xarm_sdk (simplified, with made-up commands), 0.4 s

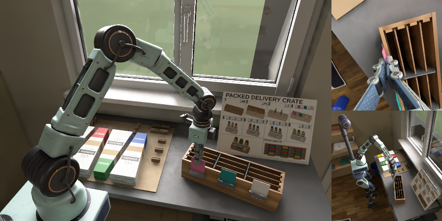R 386 -356 140, 0 0 -100, 97 -26 0, 2. Base. Camera -342 -384 846, 82 18 -55, 21 -98 -1
arm.set_servo_cartesian([385.7, -356.4, 139.7, 180.0, 0.2, 74.8])
arm.set_gripper_position(10)
base.move(0.0, 0.0, 0.0)

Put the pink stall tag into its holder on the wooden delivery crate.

arm.set_servo_cartesian([385.8, -356.3, 135.6, 180.0, -0.1, 74.8])
arm.set_gripper_position(2)
base.move(-0.2, -0.3, 0.0)
